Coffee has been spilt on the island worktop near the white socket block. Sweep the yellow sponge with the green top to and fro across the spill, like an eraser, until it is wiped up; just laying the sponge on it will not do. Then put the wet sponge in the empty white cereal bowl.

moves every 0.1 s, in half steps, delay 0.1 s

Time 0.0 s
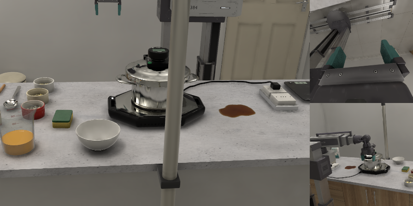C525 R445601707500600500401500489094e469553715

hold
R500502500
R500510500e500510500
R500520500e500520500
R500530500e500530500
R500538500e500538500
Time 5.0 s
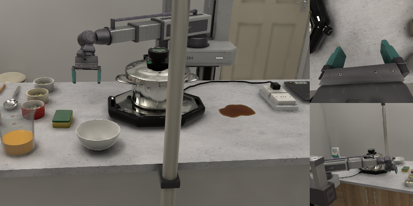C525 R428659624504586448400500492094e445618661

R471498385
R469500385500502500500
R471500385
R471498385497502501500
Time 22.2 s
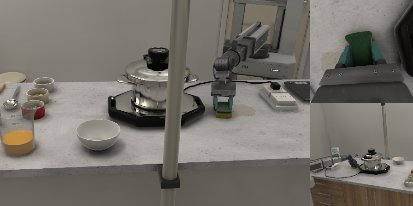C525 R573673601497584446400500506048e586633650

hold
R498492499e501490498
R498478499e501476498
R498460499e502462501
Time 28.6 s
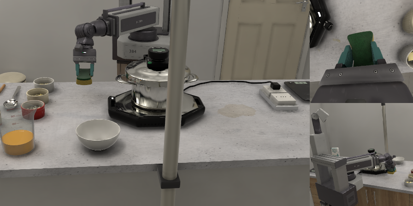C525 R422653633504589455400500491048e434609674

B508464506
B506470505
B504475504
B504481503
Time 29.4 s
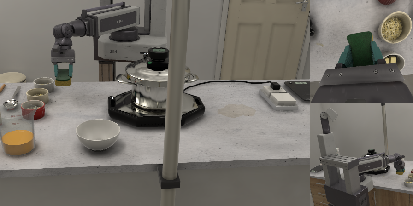C525 R405653629505589455401500489048e417609671

hold
hold
hold
hold
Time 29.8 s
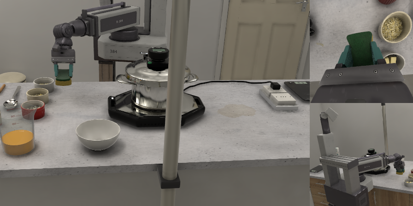C525 R405653629505589455401500489048e417609671

R510500478500496500500
R523500453500492500500
R537500426500486500500
R546498408498484499500
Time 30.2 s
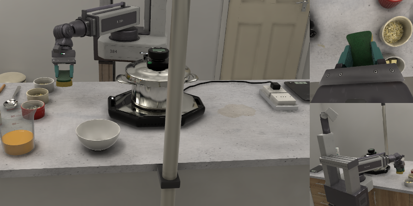C525 R408653623507589455401500485048e419609664

R549498399498482499500
R551498395496482499500
R551496395496484499500
R550496397496484499500
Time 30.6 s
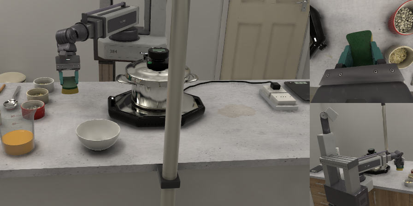C525 R418652603512589455404500474048e423609645

R550496397494484498500
R550494397494486498500
R553494396494486498500
R553494396495486496500
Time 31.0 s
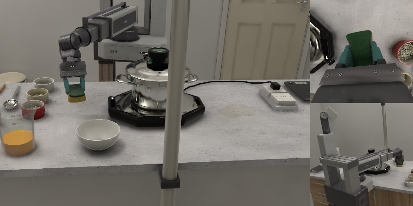C525 R428652582517587454407499464048e428609626

R555494396495486496500
R554494398494488498500
R553494400494488498500
R554494398495488496500
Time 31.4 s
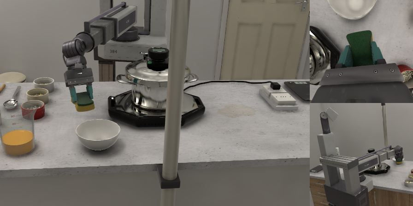C525 R438651562523585453410500456048e434609606

R554496398497488497500
R551496399496488499500
R546498408498490499500
R539498421498492499500
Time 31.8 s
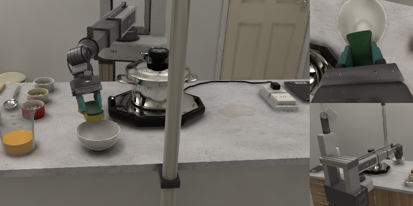C525 R449650541528584454414500449048e440609587

R531500437500492500500
R521500452500494500500
R512500472
hold
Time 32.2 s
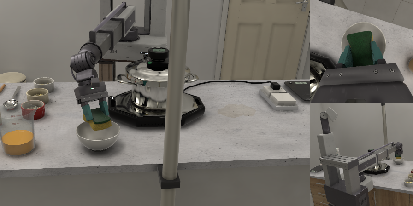C525 R455650529530584455417500445048e443609576

hold
hold
R500504500
R500516500e500518500
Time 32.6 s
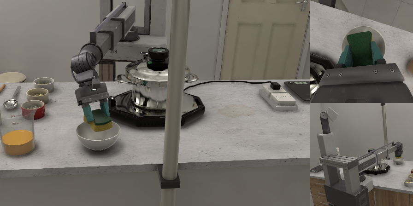C525 R455650529530584455417500445048e443609576

R500534500e500532500
R500550500e501544498
R500560500e501550496
R500560500e501548496
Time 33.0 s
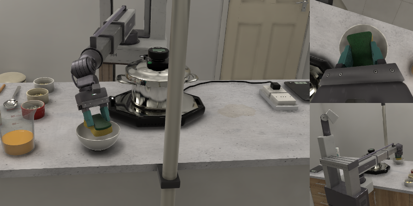C525 R455657529530584455417500445048e444618575

R500554500e500548500
R500542500e499544504
Re499526504
hold
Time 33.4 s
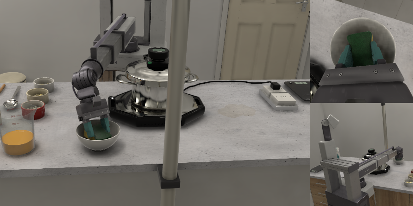C525 R455667529530584455417500445048e443626576

hold
R500500500
hold
hold
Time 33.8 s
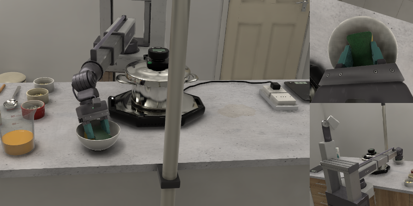C525 R455667529530584455417500445048e443626576

R500502500500500500527
hold
hold
hold
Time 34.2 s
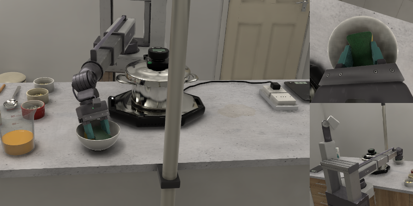C525 R455667529530584455417500445055e443626576

hold
hold
hold
hold
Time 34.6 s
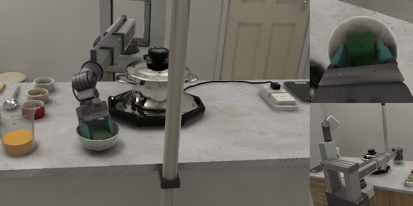C525 R455667529530584455417500445075e443626576

hold
hold
R500496500
R500484500e500484500
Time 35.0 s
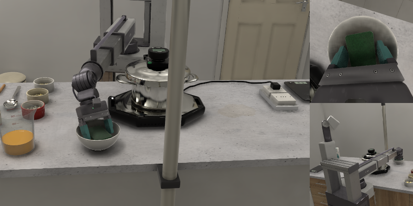C525 R455667529530584455417500445075e443626576

R500470500e500470500
R500454500e499460502
R500442500e496454505
R500438500e496452505
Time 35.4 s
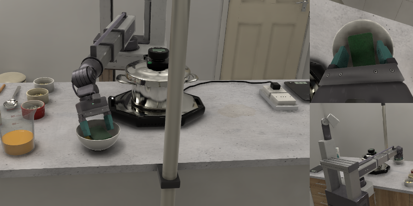C525 R455660529530584455417500445075e443618576

R500440500e499452504
R500444500e499452502
R500442500e499452502
R500442500e499452502
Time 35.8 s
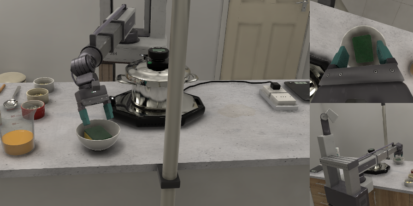C525 R455650529531583454417500445075e443608576

R500444500e500452500
R500450500e501452496
R500464500e504460495
hold
